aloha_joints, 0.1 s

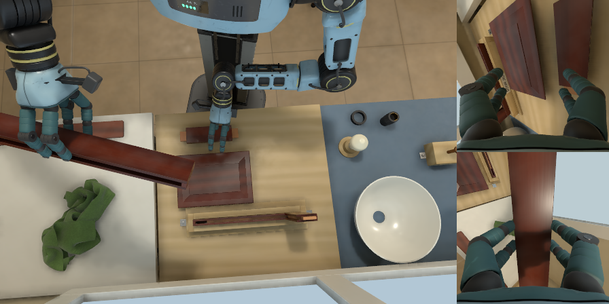R joints 87 63 -53 134 -105 94 -115, 459 -189 1357, 67 10 -73, 74 -3 67, 50, tips 19 -33 130, 19 33 131, -19 31 131, -19 -33 131. L joints 9 25 -81 111 -25 -84 84, 305 36 897, 61 3 -79, -80 1 -61, 92, tips 19 54 131, 19 -54 131, -19 -54 131, -19 54 131. Torso joints 881. Base. Camera 521 100 1854, -18 -3 -98, -17 99 0
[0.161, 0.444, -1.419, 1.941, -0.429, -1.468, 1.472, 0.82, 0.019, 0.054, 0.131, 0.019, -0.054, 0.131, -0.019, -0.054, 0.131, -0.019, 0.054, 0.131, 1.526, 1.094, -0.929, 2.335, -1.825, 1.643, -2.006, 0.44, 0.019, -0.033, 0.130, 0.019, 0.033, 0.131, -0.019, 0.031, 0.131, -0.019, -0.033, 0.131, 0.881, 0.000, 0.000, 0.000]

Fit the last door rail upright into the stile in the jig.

[0.162, 0.448, -1.417, 1.942, -0.426, -1.464, 1.473, 0.82, 0.019, 0.054, 0.131, 0.019, -0.054, 0.131, -0.019, -0.054, 0.131, -0.019, 0.054, 0.131, 1.528, 1.086, -0.931, 2.331, -1.827, 1.645, -2.004, 0.31, 0.019, -0.001, 0.119, 0.019, -0.016, 0.105, -0.019, -0.017, 0.105, -0.019, 0.017, 0.105, 0.882, -0.001, -0.009, -0.090]
